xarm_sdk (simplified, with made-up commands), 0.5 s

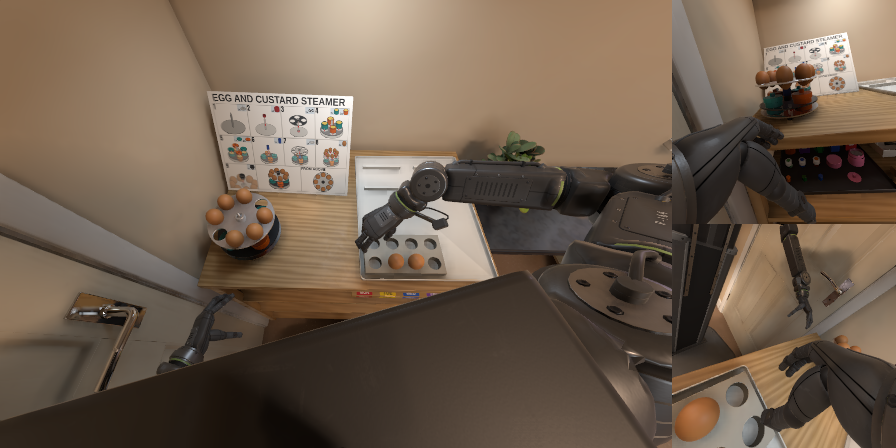R 325 -176 115, 1 0 -100, -18 98 0, 52, tips 13 7 105, 20 72 105, 5 72 106, -8 34 55, -18 33 50. L 265 216 9, 27 -57 -78, -96 -9 -27, 81, tips 13 10 103, 18 -89 104, 3 -90 105, -11 -90 102, -24 -88 86. Base. Head -15 60. Camera 115 -18 631, 48 -13 -87, -26 -97 0
right.set_servo_cartesian([324.9, -176.1, 115.1, -179.9, 0.6, -169.8])
right.set_gripper_position(550)
right.move_thumb(12.7, 6.9, 104.5)
right.move_index(20.1, 71.8, 105.4)
right.move_middle(5.5, 71.6, 105.8)
right.move_ring(-8.4, 34.3, 55.1)
right.move_little(-18.1, 33.3, 50.0)
left.set_servo_cartesian([264.9, 216.4, 8.6, -161.1, -34.9, -95.8])
left.set_gripper_position(850)
left.move_thumb(12.6, 10.4, 103.3)
left.move_index(17.7, -89.0, 104.3)
left.move_middle(3.3, -89.5, 105.2)
left.move_ring(-10.5, -90.1, 102.1)
left.move_little(-23.7, -87.9, 85.7)
base.move(0.0, 0.0, 0.0)
head.move(-14.9, 60.0)

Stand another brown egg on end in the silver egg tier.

right.set_servo_cartesian([287.8, -236.7, 89.4, -179.6, -0.1, -166.1])
right.move_thumb(12.8, 6.9, 104.5)
right.move_index(19.4, 72.3, 105.4)
right.move_middle(5.5, 71.7, 105.8)
right.move_little(-17.5, 33.4, 49.4)
left.set_servo_cartesian([264.7, 216.4, 8.6, -161.1, -35.0, -95.7])
base.move(-0.2, 0.1, 0.0)
